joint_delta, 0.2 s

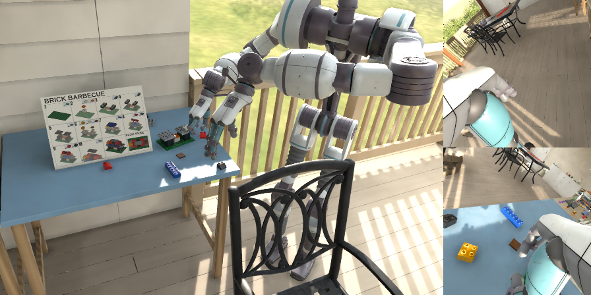R joints -39 35 29 133 35 -51 13, 319 -470 857, 6 -2 -100, 100 -8 6, 19, tips 24 31 132, 25 87 135, 8 55 93. L joints 106 18 -99 102 -124 80 -90, 682 -127 1126, 0 0 -100, -100 0 0, 119, tips 21 13 152, 30 -130 154, 6 -130 154. Torso joints 553. Base. Camera 1585 393 1803, -72 -42 -56, -54 84 7

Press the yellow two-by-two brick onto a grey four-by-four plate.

R529526429502496508475510t500494502i499505500m500500500 L500500500500500500500500 B500500500
